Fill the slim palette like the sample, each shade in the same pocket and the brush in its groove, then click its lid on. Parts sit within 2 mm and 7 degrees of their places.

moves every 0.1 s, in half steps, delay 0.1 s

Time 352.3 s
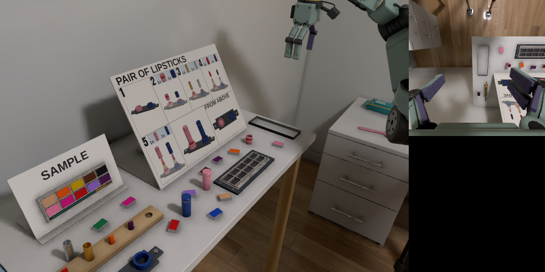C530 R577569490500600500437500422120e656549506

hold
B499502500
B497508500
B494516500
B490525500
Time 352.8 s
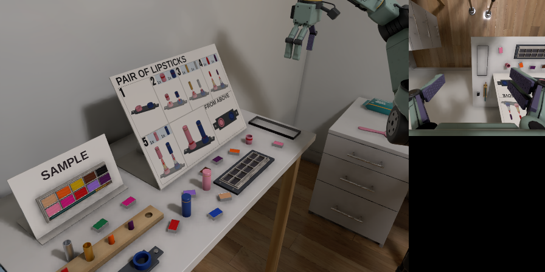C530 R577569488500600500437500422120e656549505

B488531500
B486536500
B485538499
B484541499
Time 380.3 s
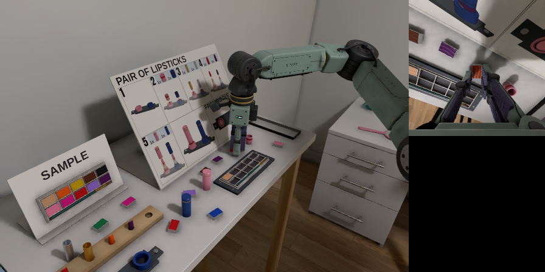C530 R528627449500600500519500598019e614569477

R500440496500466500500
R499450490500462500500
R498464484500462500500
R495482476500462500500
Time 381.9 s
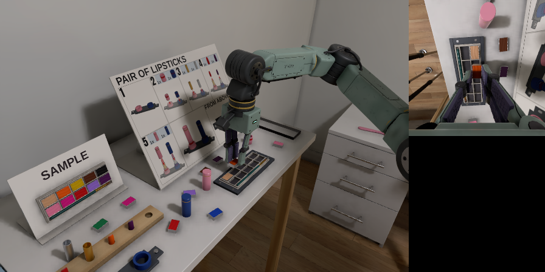C530 R525621424500600500425500566019e600573474

R500508498
hold
R500502500
hold
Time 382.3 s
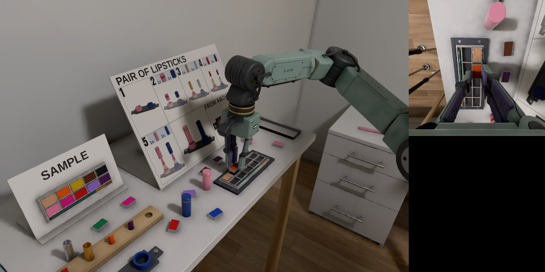C530 R525623424500600500422500562019e599574474

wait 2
R500506502498502500500
R500512502
R500516502
R500514500500500500510
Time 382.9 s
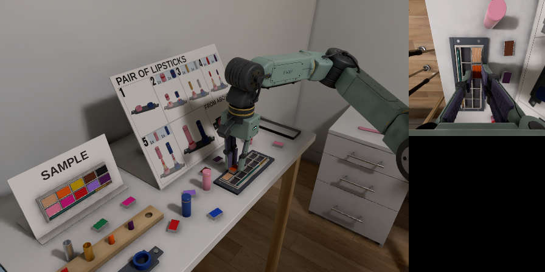C530 R525625424500600499422500563019e600575475

R500508500500500500505
hold
R500500500
hold
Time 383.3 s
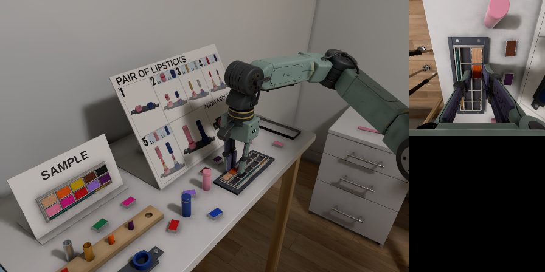C530 R525627424500600499422500563024e600576475

hold
R498482500
R488468501500500500504
R460470501500496500500
R431484498500492500508
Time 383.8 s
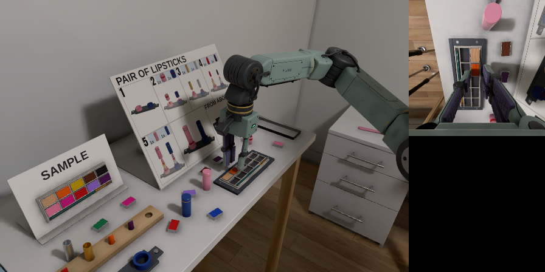C530 R522622424500600499422500562028e597574473

R415492500502492500500
R417498499502492500500
R442506501
R468516500500496502500
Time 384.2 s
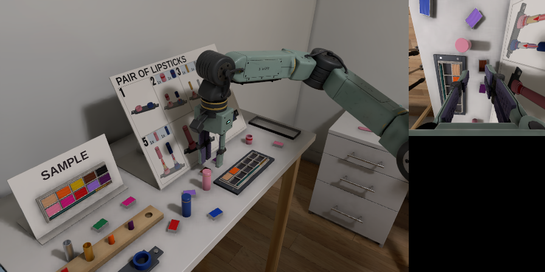C530 R507621424501600500419501558033e586574468

R486516502
R496510500
hold
hold
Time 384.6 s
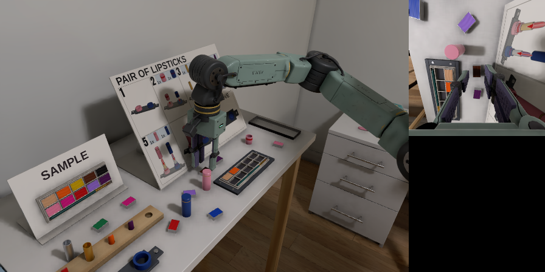C530 R504624424500600500418500557033e583575467

hold
R500512500
R500524500500500500494
R500526500
R500516500
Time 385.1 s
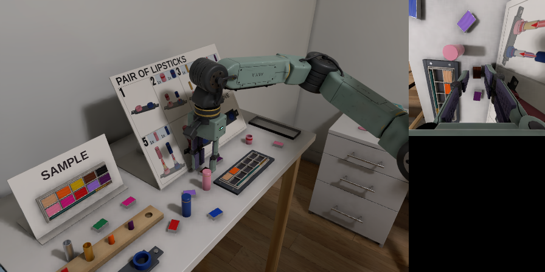C530 R504627424500600500418500557029e583577467

R500508500
hold
hold
R500500500502500500489
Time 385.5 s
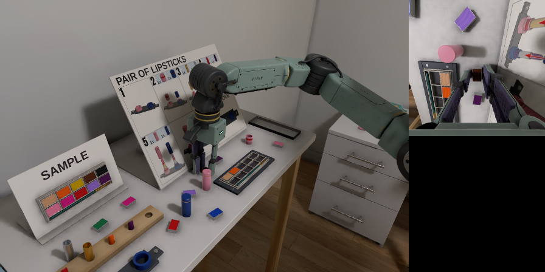C530 R504628424500600500418500557027e583577467

hold
hold
hold
hold
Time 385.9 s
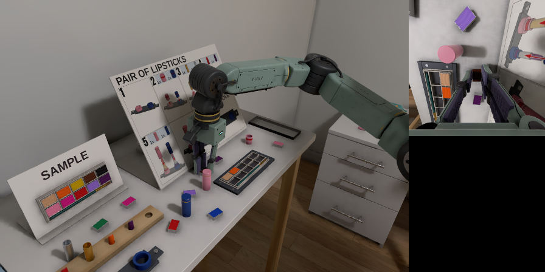C530 R504628424500600501418499557019e583577467

hold
R502480502500500500496
R508460503
R534452514500502500500e530486513
R563462523498504498500e558490528
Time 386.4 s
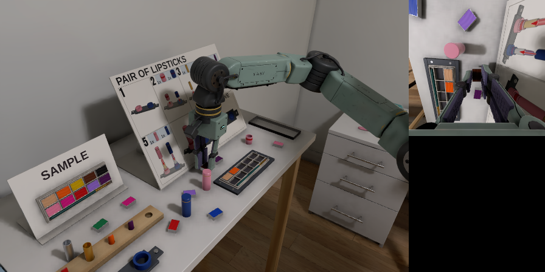C530 R506623424499600501418499557019e584575467

R584480533498506498500e579496537
R595492535500506498500
R597500535500506498500
R588504532500506498500
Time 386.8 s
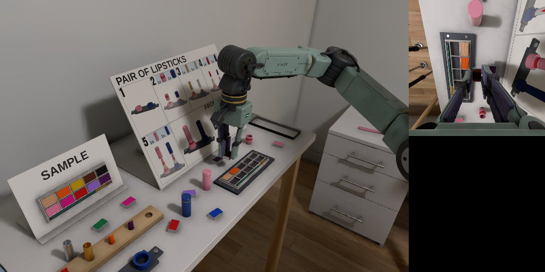C530 R523619431499600501420499560019e599574474

R561514523
R534524512500502498500
R513522505
R504512502
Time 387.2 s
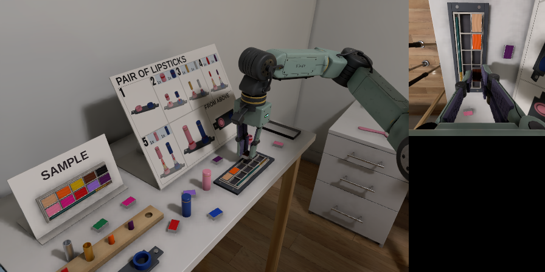C530 R534622436500600500422500562019e612576478

hold
R500502498
hold
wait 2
R498508500
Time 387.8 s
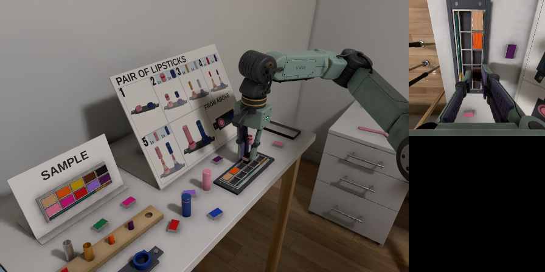C530 R535623436500600500422500562019e613576479

R498514498498502502500
R500516498
R500514500500500500510
R500508502500500500505
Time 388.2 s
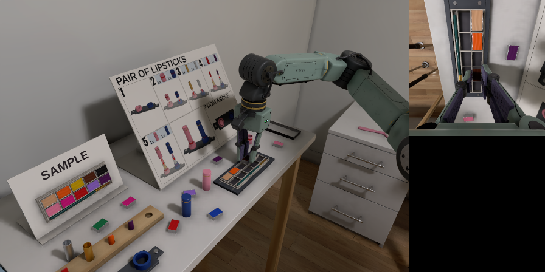C530 R534626435500600500422500563019e613578479

R500504500500500500500
R500500500
hold
hold
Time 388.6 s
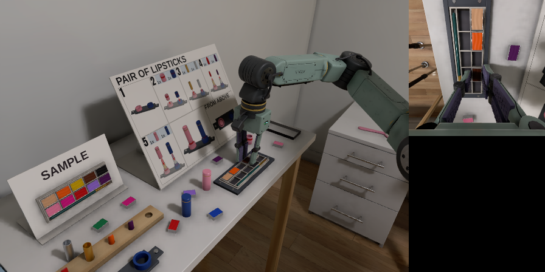C530 R534627435500600500422500563024e613578479

R504482514500508500500
R509464529500520500500
R514460549500530500500
R517470558500536498500
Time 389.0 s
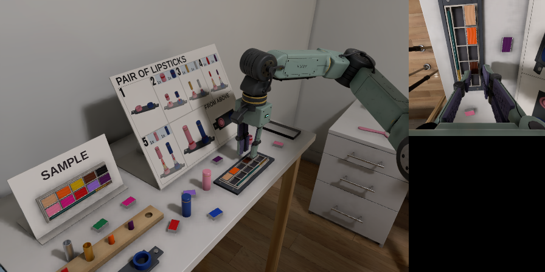C530 R535622439499600500428500570024e615576479

R518474568500540498500
R520476572500540500500
R523478574500540500500
R521478578500540500503
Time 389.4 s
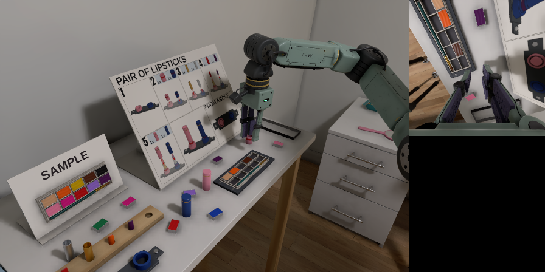C530 R540616455500600499454501589024e625573479

R522478584500542500500
R520478588500542502504
R519478592500540502500
R518480603500540502500
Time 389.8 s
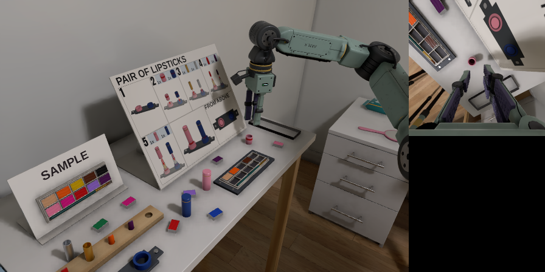C530 R544611474499600499482501598028e633571478

R512484605498540502500
R506490606498538502503
R494496607500540502500
R484506603502540500500
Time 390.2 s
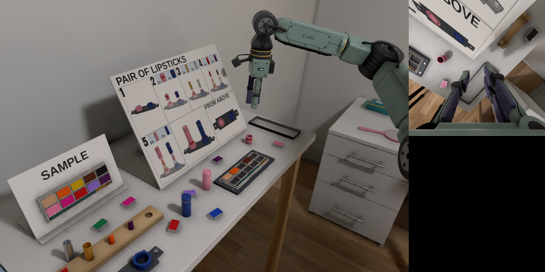C530 R545609493497600497507503600031e634570478

R473514598502540500500
R464520589500538498500
R453526580502538498500
R444532571504540498500
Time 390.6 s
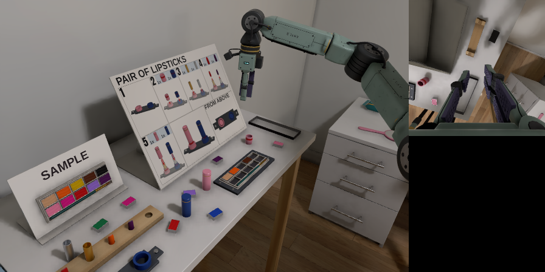C530 R540612513498600497535504593031e623571479

R439538563504540498500
R438542557504540498500
R446540542504532498500
R459534529504522498500
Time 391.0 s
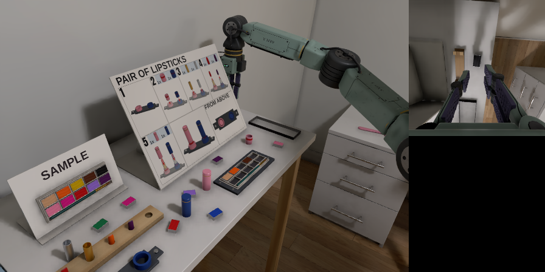C530 R527621527499600499562501578031e598577474

R477522513
R489514505502504500500
hold
hold
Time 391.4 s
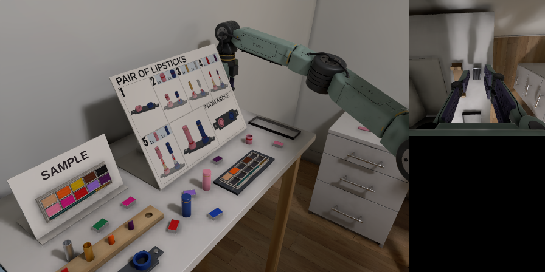C530 R524624529500600499566501575031e592579472

hold
hold
R500510498502498500500
R500522496502498500496
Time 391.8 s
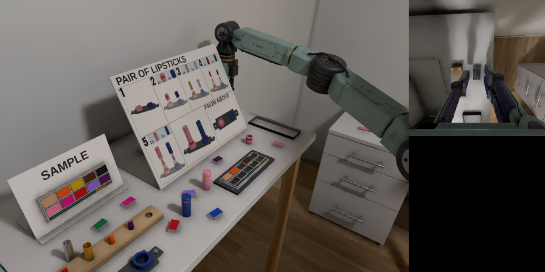C530 R524624529500600500566500575031e593579473

R500524498
R500518500
R500508500
hold
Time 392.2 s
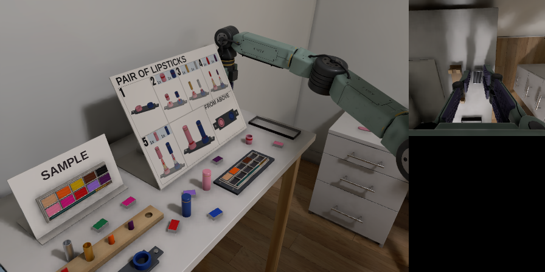C530 R524628529500600500566500575027e595580474

hold
R500500500500500500489
hold
hold
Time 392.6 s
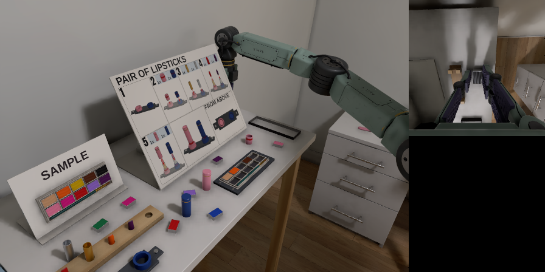C530 R524628528500600500566500575020e595580474

hold
hold
R500500500500500500496
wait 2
R507482491500508500500
R516464482500516500500
R527458471498528502500
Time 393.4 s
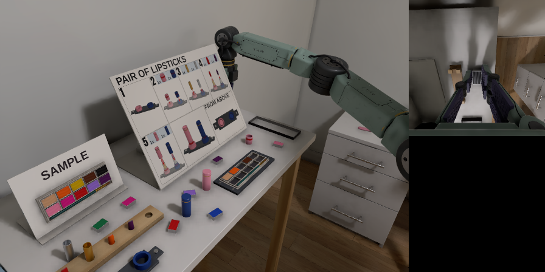C530 R525626527500600501568499573019e598578475

R534466462496534502500
R537472457496538500500
R539474451498538498500
R540476443498538498500
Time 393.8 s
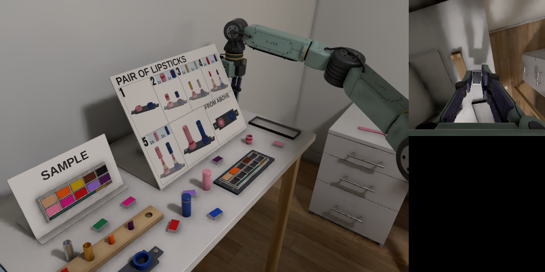C530 R531620521499600500582501557019e609575477

R541478439498538498500
R542476429498540498500e566482500
R541476419498538498500
R534480408500538498500
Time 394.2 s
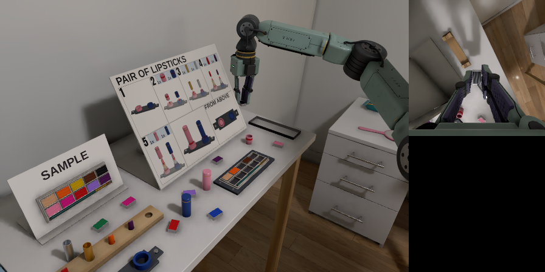C530 R539615508500600500595500533019e623570478

R529486400500538498500
R518494397498538498500
R508500396498540498500
R499508400498540498500e506494497
